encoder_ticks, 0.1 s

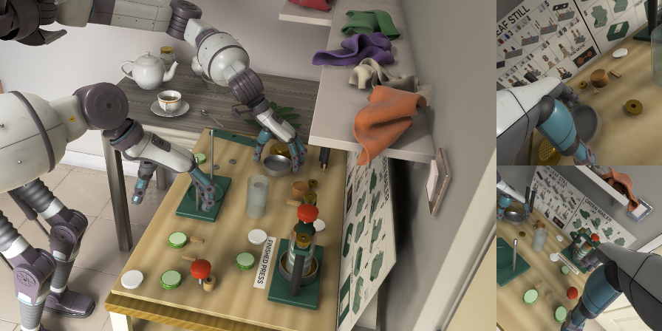R joints 109 69 -82 128 62 -66 47, 639 -236 228, 0 0 -100, 96 28 0, 119, tips 21 -14 152, 30 130 154, 6 130 154. L joints 91 52 -80 102 42 -59 56, 790 231 43, 2 0 -100, -100 6 -2, 106, tips 21 5 153, 33 -121 155, 9 -121 155. Torso joints 451. Base. Camera 936 -907 841, -16 80 -58, 97 24 6
3288,2833,1112,3500,2759,1299,2587,119,21,-14,152,30,130,154,6,130,154,3083,2643,1140,3210,2526,1373,2691,106,21,5,153,33,-121,155,9,-121,155,451,0,0,2048

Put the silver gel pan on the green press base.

3288,2833,1112,3500,2759,1299,2587,119,21,-14,152,30,130,154,6,130,155,3080,2643,1140,3210,2522,1376,2692,106,21,6,153,33,-121,155,9,-121,155,451,0,0,2048
